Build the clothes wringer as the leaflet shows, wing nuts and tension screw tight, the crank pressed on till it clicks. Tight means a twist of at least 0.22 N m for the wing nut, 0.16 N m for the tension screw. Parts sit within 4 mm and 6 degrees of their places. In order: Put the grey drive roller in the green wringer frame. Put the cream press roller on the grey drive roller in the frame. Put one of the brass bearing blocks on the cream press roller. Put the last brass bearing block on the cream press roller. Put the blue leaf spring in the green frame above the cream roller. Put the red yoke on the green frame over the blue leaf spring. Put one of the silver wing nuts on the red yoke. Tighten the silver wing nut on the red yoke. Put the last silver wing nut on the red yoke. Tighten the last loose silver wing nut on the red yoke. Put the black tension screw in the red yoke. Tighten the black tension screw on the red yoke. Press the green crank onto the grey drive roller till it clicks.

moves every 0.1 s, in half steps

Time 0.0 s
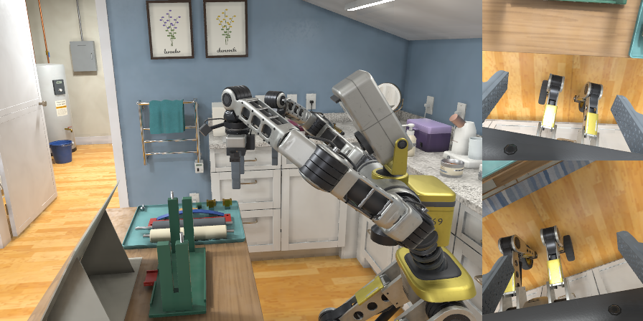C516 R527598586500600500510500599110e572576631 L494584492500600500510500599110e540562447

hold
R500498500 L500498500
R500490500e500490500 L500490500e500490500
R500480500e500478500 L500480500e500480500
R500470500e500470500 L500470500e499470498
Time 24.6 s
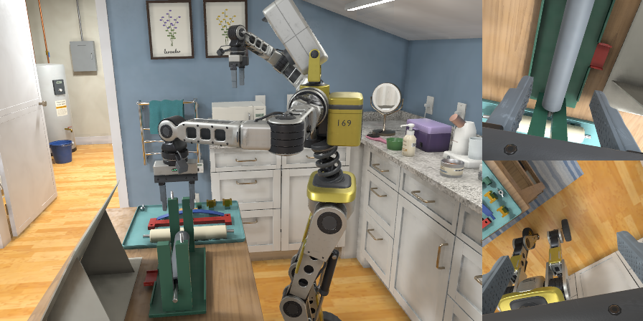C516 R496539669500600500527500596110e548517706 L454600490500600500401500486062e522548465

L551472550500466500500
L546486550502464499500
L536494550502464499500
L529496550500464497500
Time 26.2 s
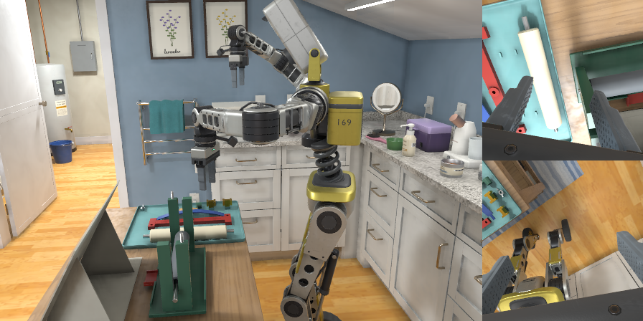C516 R496539669500600500527500596110e548517706 L469603533500600500469500405062e506542472

L484556546500464500500
L479564545500464500500
L479564542501466502500
L481558536501470502500
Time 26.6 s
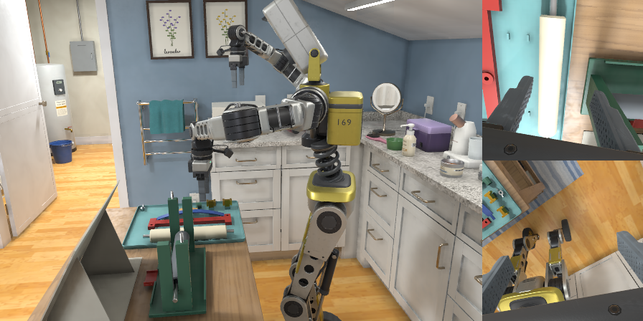C516 R496539669500600500527500596110e548517706 L465617543500600499496499400062e495544480

L486542525500478500500
L492526516500486500500
L496510508
hold
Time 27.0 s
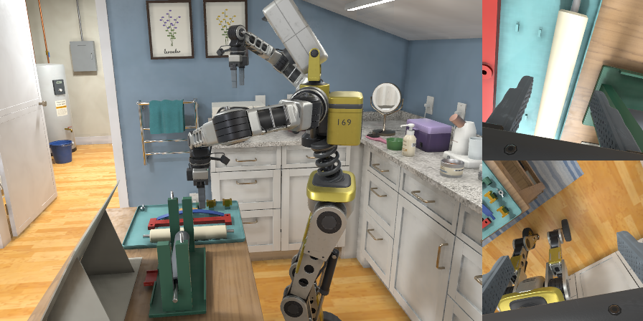C516 R496539669500600500527500596110e548517706 L463623547500600499508499400062e490546485

hold
L500500500
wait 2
L499502498
hold
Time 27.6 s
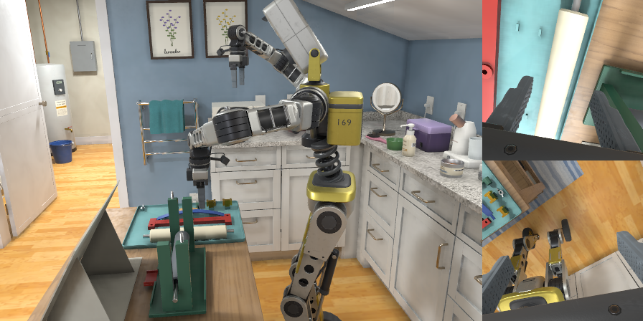C516 R496539669500600500527500596110e548517706 L463624547500600500508500400062e490546485

hold
hold
L492510499500500500503
L482524499500500500494
L470542497e485506516
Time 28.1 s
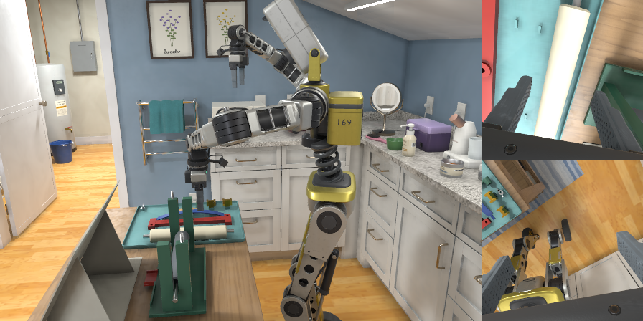C516 R496539669500600500527500596110e548517706 L461626547500600500508500400056e489547486

L460556497501500502496
L456562497
L460562497
L473558497
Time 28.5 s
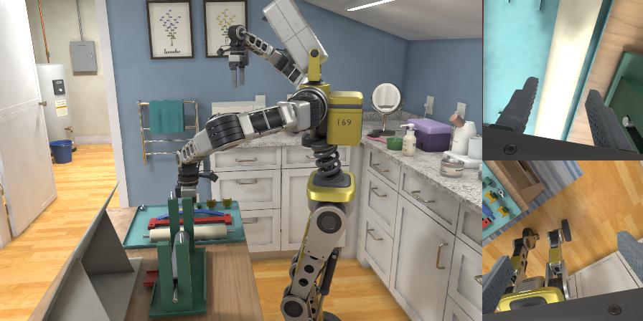C516 R496539669500600500527500596110e548517706 L452639546500600500508500400052e485551491

L486554498
L494546499
L498536501500500500500
L500524500
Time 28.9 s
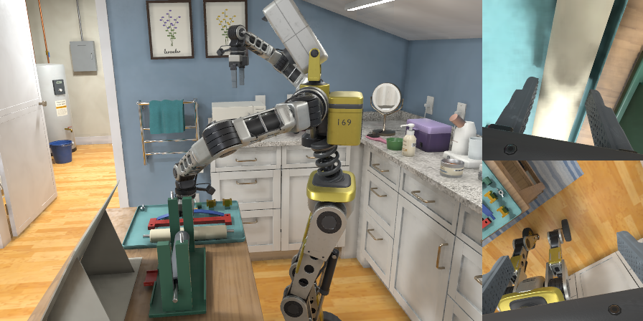C516 R496539669500600500527500596110e548517706 L450650546500600500508500400052e483556495

L500516500
L500508500
hold
hold
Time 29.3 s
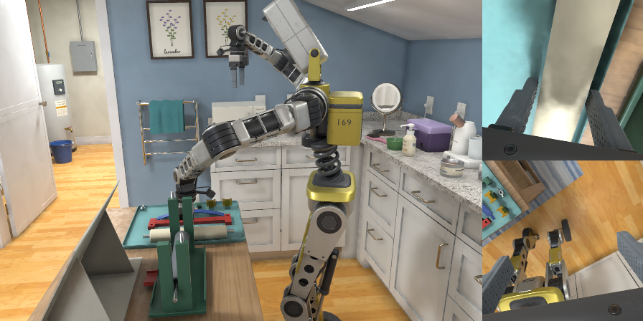C516 R496539669500600500527500596110e548517706 L450652546500600500508500400052e483557495

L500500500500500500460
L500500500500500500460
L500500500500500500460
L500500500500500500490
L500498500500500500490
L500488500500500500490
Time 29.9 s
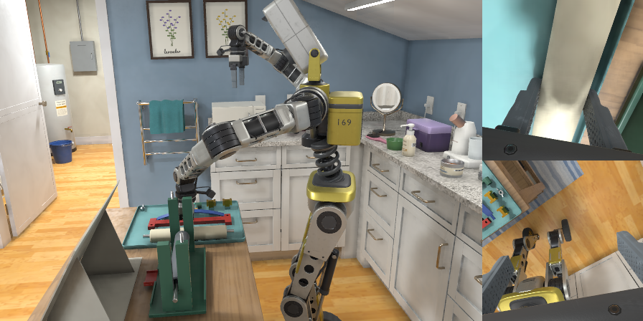C516 R496539669500600500527500596110e548517706 L450652546500600500508500400045e483557495

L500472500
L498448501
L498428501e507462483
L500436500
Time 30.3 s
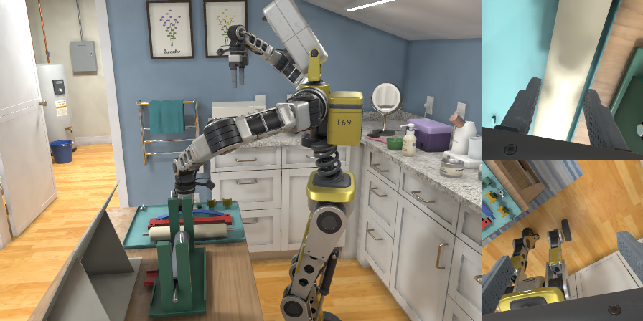C516 R496539669500600500527500596110e548517706 L450642546499600500508500400046e484552492

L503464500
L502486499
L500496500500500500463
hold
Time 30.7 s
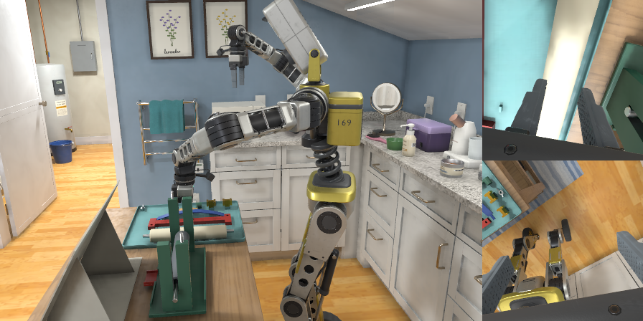C516 R496539669500600500527500596110e548517706 L450637546500600500508500400029e485550491

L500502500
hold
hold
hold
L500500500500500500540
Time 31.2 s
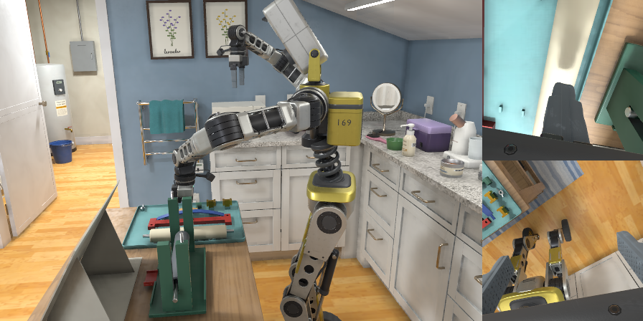C516 R496539669500600500527500596110e548517706 L450637546500600500508500400000e485550491

L500500500500500500540
L500500500500500500540
L500500500500500500522
hold
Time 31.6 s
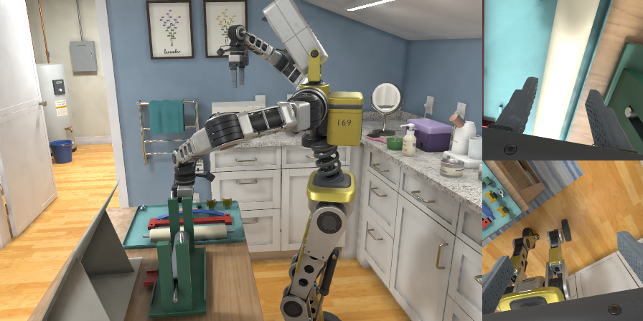C516 R496539669500600500527500596110e548517706 L450637546500600500508500400053e485550491

hold
L500508500
L500520503
L500534503
